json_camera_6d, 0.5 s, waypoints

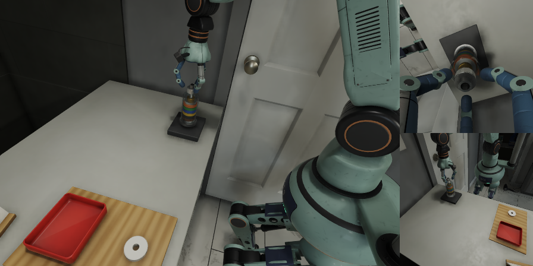R -27 -167 737, -14 78 62, -43 -61 67, 47, tips 0 -32 146, 28 16 147, -27 16 147. Base. Camera 521, 13 -77 -62
{"arm": {"position": [-0.027, -0.167, 0.737], "rotation": [-0.892, 0.174, -0.417, -0.431, -0.607, 0.668], "gripper": 0.047, "thumb": [0.000, -0.032, 0.146], "index": [0.028, 0.016, 0.147], "middle": [-0.027, 0.016, 0.147]}, "base": [0.000, 0.000, 0.000]}

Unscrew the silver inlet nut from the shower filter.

{"arm": {"position": [-0.028, -0.157, 0.745], "rotation": [-0.935, 0.105, -0.340, -0.329, -0.622, 0.711], "gripper": 0.046, "thumb": [0.000, -0.029, 0.147], "index": [0.026, 0.015, 0.147], "middle": [-0.025, 0.015, 0.147]}, "base": [0.000, 0.000, 0.000]}
